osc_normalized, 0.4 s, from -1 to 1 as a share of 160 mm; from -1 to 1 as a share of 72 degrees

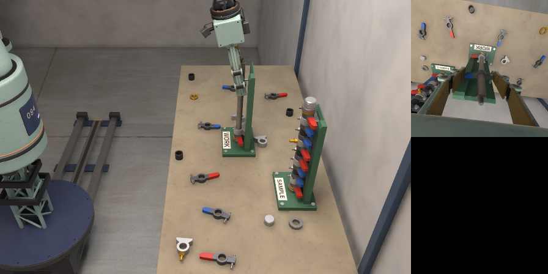R 875 -7 273, 22 0 -98, 0 100 0, 88. Base. Camera 777 -1170 977, -1 78 -63, 100 1 -1

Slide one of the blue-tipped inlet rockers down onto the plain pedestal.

[-0.009, 0.001, -0.465, 0.001, -0.114, 0.000, 0.06, 0.000, 0.000, 0.000]
